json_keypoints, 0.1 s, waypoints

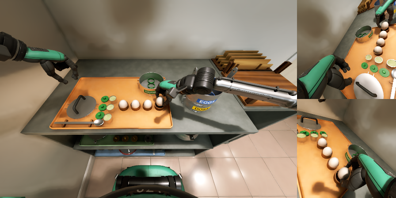R 450 -61 862, -5 18 -98, 84 54 6, 21, tips 15 22 124, 15 72 125, 6 44 66, -10 41 60, -21 40 54. L 472 321 978, 0 1 -100, -82 57 0, 22, tips 14 -29 125, 24 -65 125, 7 -66 125, -10 -40 66, -22 -39 59. Base. Head 0 42. Camera 158 0 1244, 62 0 -79, 0 -100 0
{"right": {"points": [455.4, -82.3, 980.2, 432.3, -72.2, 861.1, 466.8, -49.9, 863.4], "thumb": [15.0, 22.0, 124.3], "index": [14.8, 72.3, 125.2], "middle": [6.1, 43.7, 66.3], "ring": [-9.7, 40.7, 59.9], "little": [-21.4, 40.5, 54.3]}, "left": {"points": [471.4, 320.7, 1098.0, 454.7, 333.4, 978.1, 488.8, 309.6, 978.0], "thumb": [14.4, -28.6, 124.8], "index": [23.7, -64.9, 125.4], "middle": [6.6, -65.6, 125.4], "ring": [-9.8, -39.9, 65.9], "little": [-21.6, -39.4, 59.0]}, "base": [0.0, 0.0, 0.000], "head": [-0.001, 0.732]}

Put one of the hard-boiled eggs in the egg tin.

{"right": {"points": [455.7, -81.1, 1008.7, 438.6, -67.9, 890.0, 460.9, -53.7, 891.3], "thumb": [15.8, 28.4, 123.5], "index": [16.2, 66.2, 124.4], "middle": [6.1, 44.5, 65.8], "ring": [-9.9, 40.7, 59.8], "little": [-21.0, 40.2, 54.6]}, "left": {"points": [471.1, 320.8, 1098.1, 454.4, 333.6, 978.1, 488.6, 309.7, 978.1], "thumb": [14.5, -28.3, 124.9], "middle": [6.6, -65.7, 125.4], "ring": [-9.8, -39.8, 65.9], "little": [-21.4, -39.5, 59.1]}, "base": [-0.7, 0.0, 0.000], "head": [-0.010, 0.726]}
